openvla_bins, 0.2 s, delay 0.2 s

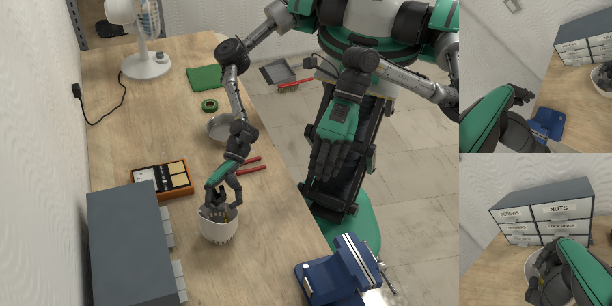R -6 154 1106, 26 96 -8, -96 25 -14, 6, tips 18 31 107, 19 59 108, 7 44 65, -10 42 57, -22 41 52. L 211 6 959, 2 71 70, 48 -63 62, 96, tips 15 12 123, 21 -106 124, 4 -106 125, -13 -107 122, -28 -104 102. Camera 1011, -2 -71 -70

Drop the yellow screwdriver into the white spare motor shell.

128 126 126 128 128 128 28 128 128 128 128 128 128 128 128 130 129 126 131 128 127 130 128 128 128 128 128 128 255 128 128 128 128 128 128 128 128 128 128 128 128 128 128 128
